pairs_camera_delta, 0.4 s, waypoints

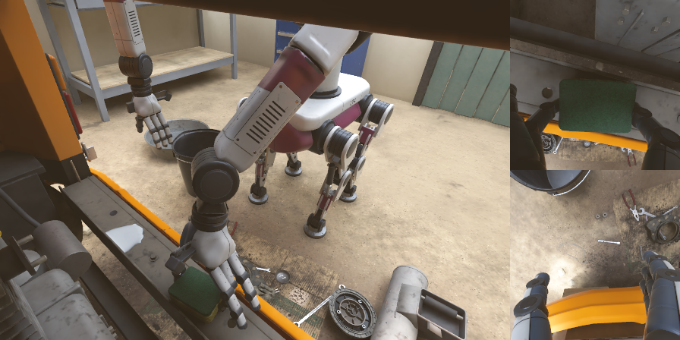R -354 -119 972, -1 82 58, 76 38 -52, 126, tips 0 -75 145, 23 74 147, 0 74 147, -23 74 147. L -99 222 525, -15 92 36, -86 -30 41, 84, tips 0 55 145, 23 -101 130, 0 -47 147, -23 -101 130. Camera 927, 2 -82 -58

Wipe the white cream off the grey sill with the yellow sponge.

R: position x=+0 y=+0 z=+1 rotation rx=+0.0 ry=-0.1 rz=+0.1 | L: position x=-4 y=-23 z=-11 rotation rx=+0.0 ry=-0.3 rz=-0.5 grip=-21 thumb thumb_x=+0 thumb_y=-7 thumb_z=+0 index index_x=+0 index_y=+10 index_z=+8 middle middle_x=+0 middle_y=+12 middle_z=-1 ring ring_x=+0 ring_y=+10 ring_z=+8
